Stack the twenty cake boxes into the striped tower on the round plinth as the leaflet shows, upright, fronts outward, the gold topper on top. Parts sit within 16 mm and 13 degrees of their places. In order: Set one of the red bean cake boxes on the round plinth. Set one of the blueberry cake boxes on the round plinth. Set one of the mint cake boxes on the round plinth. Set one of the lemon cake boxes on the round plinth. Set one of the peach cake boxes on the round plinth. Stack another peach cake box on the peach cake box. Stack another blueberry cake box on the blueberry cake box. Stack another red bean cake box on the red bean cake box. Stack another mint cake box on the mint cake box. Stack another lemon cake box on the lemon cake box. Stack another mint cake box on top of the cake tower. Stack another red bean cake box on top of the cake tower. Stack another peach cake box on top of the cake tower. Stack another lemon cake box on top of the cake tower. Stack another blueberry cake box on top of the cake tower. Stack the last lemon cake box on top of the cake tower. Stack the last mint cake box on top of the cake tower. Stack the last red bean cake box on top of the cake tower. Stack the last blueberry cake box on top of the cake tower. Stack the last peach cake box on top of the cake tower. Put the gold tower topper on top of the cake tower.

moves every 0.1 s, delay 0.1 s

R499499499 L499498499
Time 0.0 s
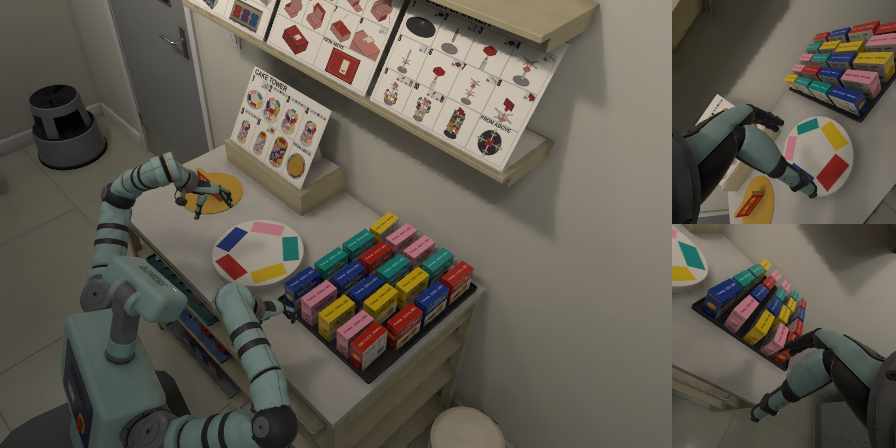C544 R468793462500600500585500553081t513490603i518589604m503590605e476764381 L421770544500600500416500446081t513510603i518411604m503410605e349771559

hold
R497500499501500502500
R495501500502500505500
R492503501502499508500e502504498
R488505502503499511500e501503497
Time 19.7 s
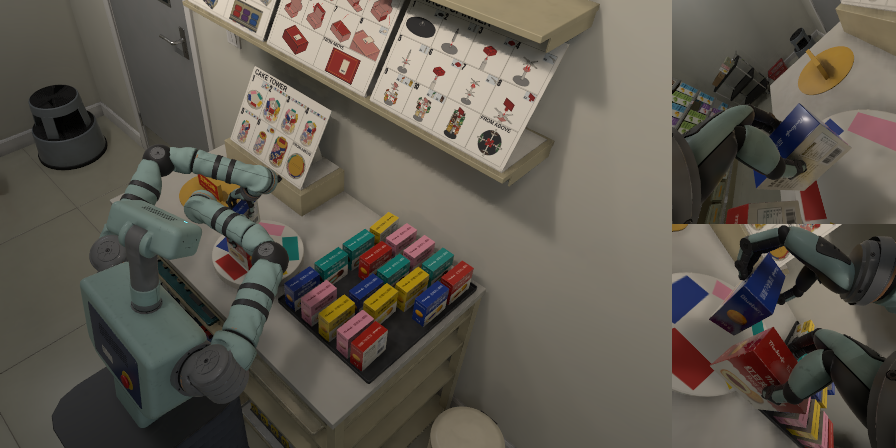C544 R433803552514598484574500567041t512511605i518564605m504565605e460757490 L429803583500600499587500451040t514487604i517434605m504434605e377744571

Rt501516498i500491499m500494499 B496531500
Rt501518497 B498518500
Rt501517497
Rt501516497
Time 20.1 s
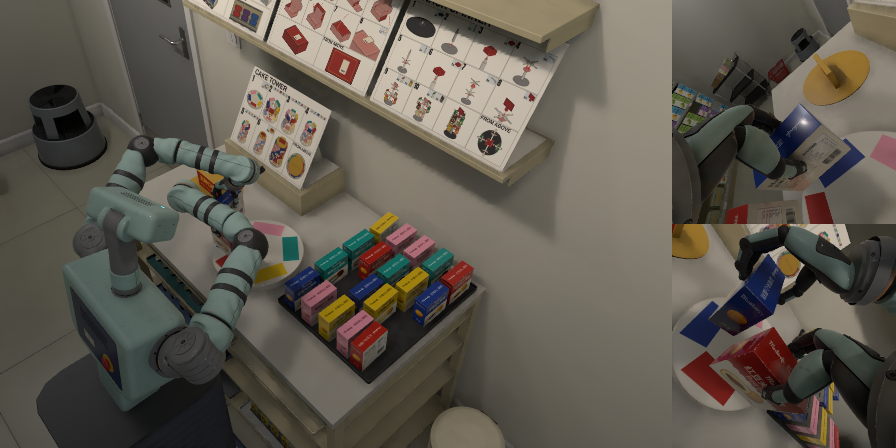C544 R423803559515598484574500567041t512512605i518564605m504565605e453757495 L420803590500600499587500451040t514488605i517434605m504435605e370744577

Rt501515498
R497498499500500500500t501513498i499491498
Lt499484498
Ri499492499
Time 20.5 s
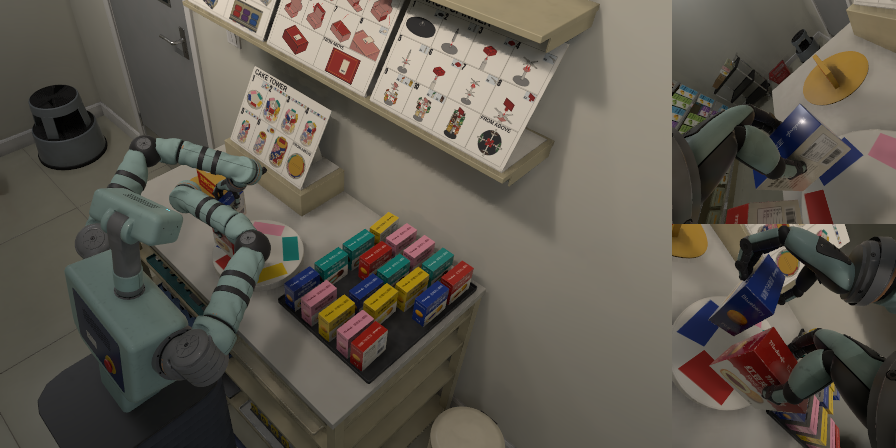C544 R424803558514598485574500567041t512511604i518564605m503565606e452757495 L421803590499600500587500451040t514488605i517434605m504435605e369744577

Rm500495498
Ri500492499
Lt500486498i500508499m500506499
Rt502515498 Li500507499
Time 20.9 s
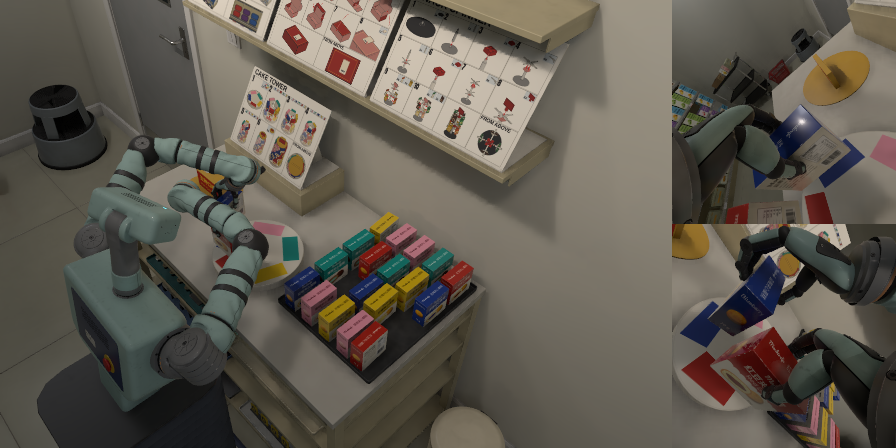C544 R424803558514598485574500567041t512511604i518564605m503565605e453757495 L421803590499600500587500451041t512488605i517435605m504434605e370744577

R498499499t502516498i500491499m500494499 L498499500
R497500501 L496500501
R497506502 L495506502501501500500
R497518502501501501500t500515498 L496517502
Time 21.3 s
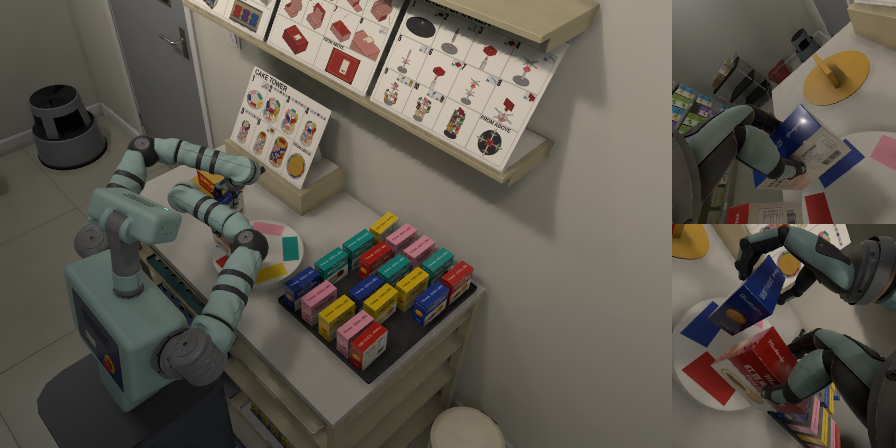C544 R423804559514598485574500567041t513512605i518565606m503565605e451759496 L420804591500600500587500450041t512488605i518435605m503434605e368745578

R498527501 L497527501
R499532500 L498533500
R499532499t500513498i500491498m500495499 L499532499t501487498m500506498
R500526498i500492499 L500526498
